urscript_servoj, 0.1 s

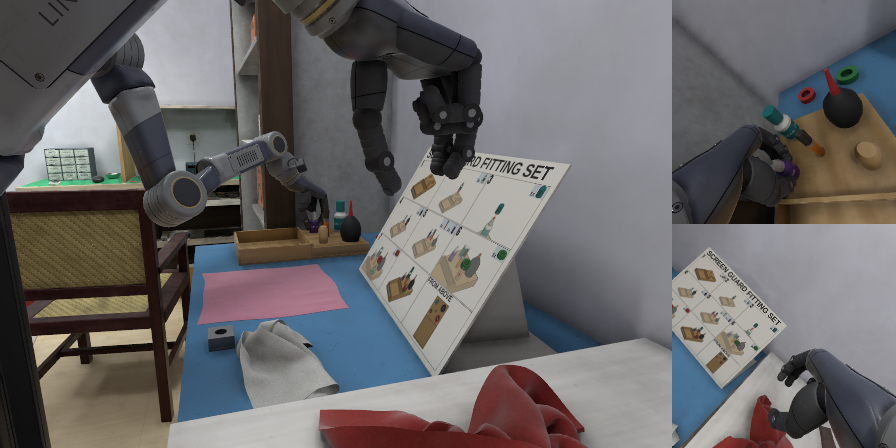R joints 92 50 -53 113 69 -86 -13, 417 -400 274, 20 4 -98, 96 17 20, 40, tips 15 19 124, 24 74 125, 6 74 125, -10 40 66, -21 39 59. L joints -27 26 65 92 -10 -68 -23, 506 361 51, 1 0 -100, -94 -34 -1, 16, tips 15 -32 124, 23 -64 125, 6 -62 125, -10 -42 56, -22 -42 51. Torso joints 626. Base. Camera 250 -722 310, 28 93 -23, 96 -28 0
servoj([1.6123, 0.8699, -0.9185, 1.9707, 1.2042, -1.4931, -0.2240]) # right
rq_move(149) # right
set_thumb([0.015, 0.019, 0.124]) # right
set_index([0.024, 0.074, 0.125]) # right
set_middle([0.006, 0.074, 0.125]) # right
set_ring([-0.010, 0.040, 0.066]) # right
set_little([-0.021, 0.039, 0.059]) # right
servoj([-0.4626, 0.4538, 1.1370, 1.6138, -0.1699, -1.1898, -0.4072]) # left
rq_move(211) # left
set_thumb([0.015, -0.032, 0.124]) # left
set_index([0.023, -0.064, 0.125]) # left
set_middle([0.006, -0.062, 0.125]) # left
set_ring([-0.010, -0.042, 0.056]) # left
set_little([-0.022, -0.042, 0.051]) # left
set_torso([0.626])
set_base([0.000, 0.000, 0.0000])

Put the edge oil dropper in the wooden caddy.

servoj([1.6103, 0.8712, -0.9185, 1.9695, 1.2037, -1.4928, -0.2226]) # right
set_index([0.024, 0.073, 0.125]) # right
servoj([-0.4596, 0.4564, 1.1351, 1.6115, -0.1724, -1.1892, -0.4084]) # left
rq_move(250) # left
set_thumb([0.015, -0.044, 0.121]) # left
set_index([0.023, -0.059, 0.123]) # left
set_middle([0.006, -0.057, 0.123]) # left
set_ring([-0.011, -0.043, 0.056]) # left
set_little([-0.021, -0.041, 0.051]) # left
